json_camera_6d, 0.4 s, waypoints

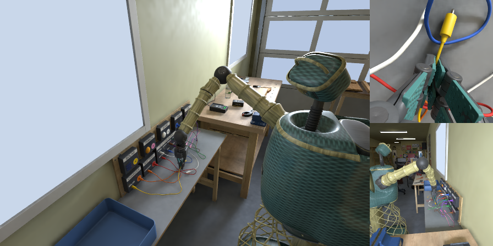R -20 288 1385, 3 88 48, 96 11 -26, 2. Base. Camera 942, -2 -88 -48
{"arm": {"position": [-0.020, 0.288, 1.385], "rotation": [0.279, -0.464, 0.841, 0.960, 0.107, -0.259], "gripper": 0.002}, "base": [0.000, 0.000, 0.000]}

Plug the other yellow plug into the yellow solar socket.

{"arm": {"position": [-0.020, 0.268, 1.374], "rotation": [0.279, -0.464, 0.841, 0.960, 0.107, -0.259], "gripper": 0.000}, "base": [0.000, 0.000, 0.000]}
